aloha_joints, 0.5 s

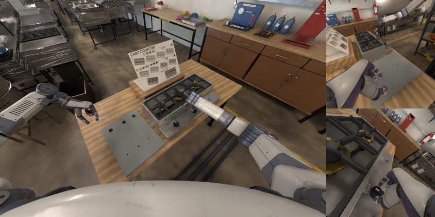R joints 46 28 -62 78 14 -87 96, 627 -242 879, 3 1 -100, 62 -79 1, 18, tips 15 23 124, 15 67 126, 7 44 69, -10 41 62, -21 39 56. L joints 40 67 -45 77 120 -87 -53, 443 390 1011, -44 -24 -87, -47 88 0, 17, tips 15 -24 124, 15 -69 126, 6 -43 74, -10 -40 66, -21 -39 60. Torso joints 819. Base. Head 0 52. Camera 125 0 1524, 62 0 -79, 0 -100 0
[0.690, 1.172, -0.785, 1.340, 2.093, -1.514, -0.921, 0.18, 0.015, -0.024, 0.124, 0.015, -0.069, 0.126, 0.006, -0.043, 0.074, -0.010, -0.040, 0.066, -0.021, -0.039, 0.060, 0.796, 0.491, -1.077, 1.360, 0.250, -1.520, 1.683, 0.18, 0.015, 0.023, 0.124, 0.015, 0.067, 0.126, 0.007, 0.044, 0.069, -0.010, 0.041, 0.062, -0.021, 0.039, 0.056, 0.819, 0.000, 0.000, 0.000, -0.001, 0.907]

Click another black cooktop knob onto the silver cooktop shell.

[0.677, 1.166, -0.770, 1.359, 2.076, -1.432, -0.924, 0.19, 0.015, -0.023, 0.124, 0.015, -0.069, 0.126, 0.006, -0.043, 0.074, -0.010, -0.040, 0.066, -0.021, -0.039, 0.060, 0.795, 0.561, -1.064, 1.449, 0.288, -1.464, 1.601, 0.13, 0.015, 0.027, 0.124, 0.015, 0.067, 0.126, 0.006, 0.044, 0.073, -0.010, 0.041, 0.065, -0.021, 0.039, 0.058, 0.819, 0.000, 0.000, 0.000, -0.002, 0.907]
